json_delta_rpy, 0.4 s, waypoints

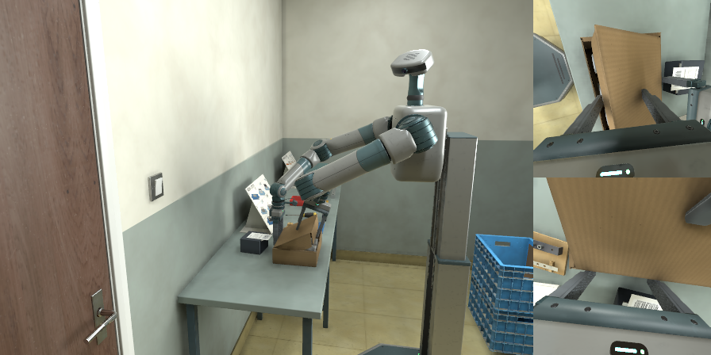R 658 -160 49, 1 0 -100, 0 100 0, 120. L 498 -99 124, 31 0 -95, 95 0 31, 91. Base. Camera 299 1650 775, 22 -95 -21, -98 -22 -1

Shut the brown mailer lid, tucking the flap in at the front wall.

{"right": {"position": {"x": -1.0, "y": 0.0, "z": -0.6}, "rotation": {"roll": 0.0, "pitch": 0.3, "yaw": 0.2}}, "left": {"position": {"x": 0.9, "y": 0.4, "z": -8.6}, "rotation": {"roll": -0.3, "pitch": 4.2, "yaw": 0.0}, "grip": 0.69}, "base": {"forward": -0.2, "left": 0.0, "turn_left": 0.0}}
